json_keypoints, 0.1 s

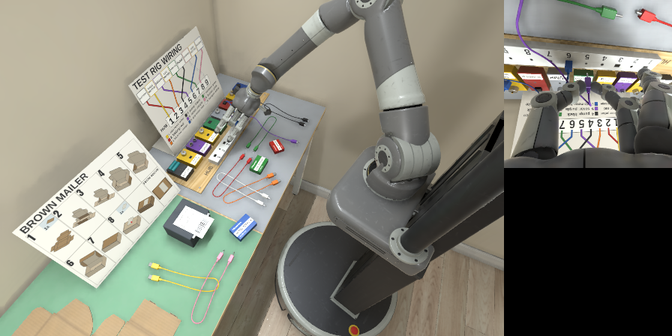R 682 -18 902, 41 23 -88, -34 94 8, 5, tips 0 -15 175, 30 94 177, 0 13 177, -30 95 176. Base. Camera 64 595 1777, 37 -44 -82, -76 -65 0
{"arm": {"points": [633.0, -45.1, 1007.9, 686.4, -29.6, 900.8, 677.9, -6.0, 903.0], "thumb": [0.0, -15.0, 175.2], "index": [30.3, 94.5, 176.7], "middle": [0.0, 13.5, 177.3], "ring": [-30.3, 94.7, 175.9]}, "base": [0.0, 0.0, 0.000]}

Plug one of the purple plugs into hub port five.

{"arm": {"points": [636.5, -50.2, 1006.8, 687.4, -28.1, 899.9, 679.2, -10.0, 901.6], "thumb": [0.0, 6.0, 165.2], "index": [30.3, 94.4, 176.8], "middle": [0.0, -20.5, 158.3], "ring": [-30.3, 95.4, 176.0]}, "base": [0.2, 0.0, 0.000]}
